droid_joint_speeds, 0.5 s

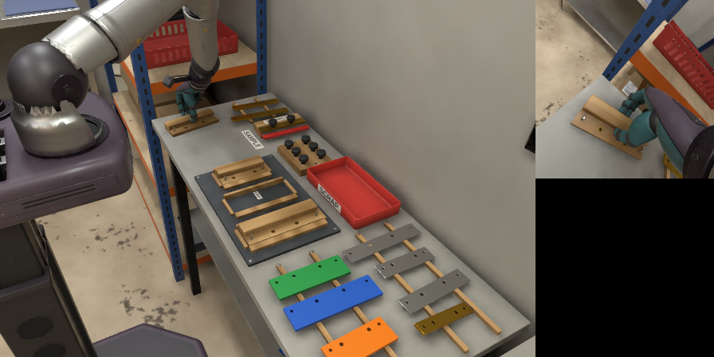R joints -24 71 27 82 33 17 -100, 405 445 879, 0 0 -100, -15 99 0, 30, tips 15 23 125, 24 68 125, 7 68 126, -10 40 65, -21 39 59. Torso joints 837. Base. Camera 76 -731 1552, 36 71 -61, 89 -46 0

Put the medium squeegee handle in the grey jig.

[0.03, -0.14, 0.00, 0.10, 0.00, 0.04, 0.04, 0.86, 0.002, 0.028, -0.008, -0.002, -0.017, -0.006, -0.001, -0.015, -0.007, 0.000, -0.002, -0.009, 0.002, 0.001, -0.008, 0.000, 0.000, 0.000, 0.000]
